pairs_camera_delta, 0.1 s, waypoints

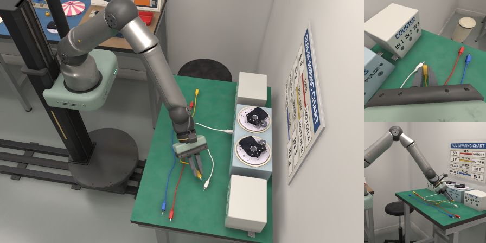R 55 179 1100, 29 94 18, -91 33 -26, 12. Camera 1042, 0 -61 -79

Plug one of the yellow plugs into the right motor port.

position x=+33 y=-29 z=+22 rotation rx=+0.3 ry=-10.1 rz=-13.3 grip=-12
